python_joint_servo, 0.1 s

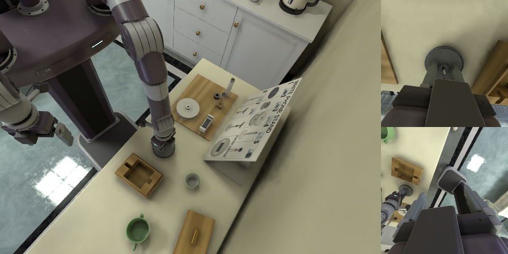R joints 6 9 28 131 1 12 39, 300 -214 1094, 1 0 -100, -71 -70 -1, 94. L joints -16 73 25 68 -1 14 26, 451 75 824, 0 0 -100, 15 -99 0, 36. Torso joints 887. Base. Camera 715 -154 1694, -25 38 -89, 72 69 9
right.servo_j([0.104, 0.153, 0.481, 2.294, 0.011, 0.206, 0.675])
right.gripper.move(0.094)
left.servo_j([-0.285, 1.269, 0.441, 1.181, -0.013, 0.250, 0.451])
left.gripper.move(0.036)
torso.move(0.887)
base.move(0.000, 0.000, 0.000)

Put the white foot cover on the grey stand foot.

right.servo_j([0.104, 0.152, 0.481, 2.295, 0.012, 0.206, 0.675])
left.servo_j([-0.282, 1.195, 0.455, 1.240, -0.014, 0.251, 0.449])
left.gripper.move(0.076)
